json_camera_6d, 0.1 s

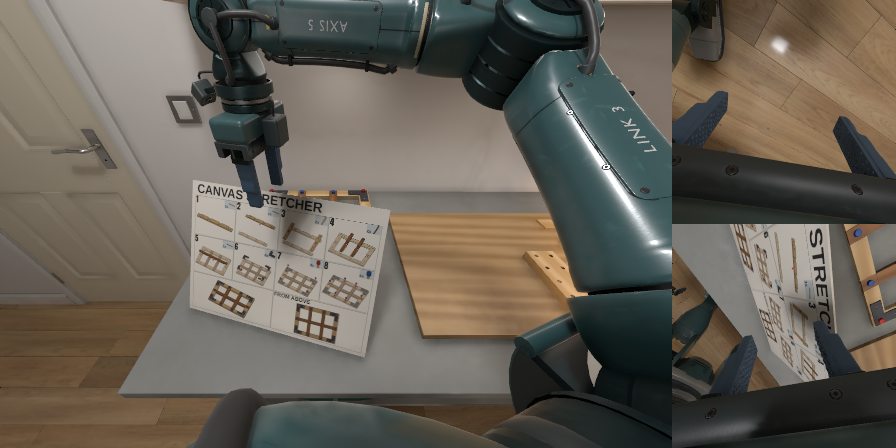R -114 -59 384, 0 77 64, 27 -61 74, 60. L -344 866 423, 0 77 64, -94 23 -27, 110. Base. Head -20 39. Camera 1341, 0 -77 -63
{"right": {"position": [-0.114, -0.059, 0.384], "rotation": [-0.964, -0.169, 0.206, 0.267, -0.613, 0.744], "gripper": 0.060}, "left": {"position": [-0.344, 0.866, 0.423], "rotation": [0.352, 0.597, -0.721, -0.936, 0.228, -0.268], "gripper": 0.110}, "base": [0.000, 0.000, 0.000], "head": [-0.350, 0.685]}

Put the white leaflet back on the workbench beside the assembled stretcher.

{"right": {"position": [-0.074, -0.076, 0.370], "rotation": [-0.964, -0.168, 0.205, 0.266, -0.613, 0.744], "gripper": 0.060}, "left": {"position": [-0.344, 0.866, 0.423], "rotation": [0.352, 0.597, -0.721, -0.936, 0.228, -0.268], "gripper": 0.110}, "base": [0.000, 0.000, 0.000], "head": [-0.347, 0.686]}
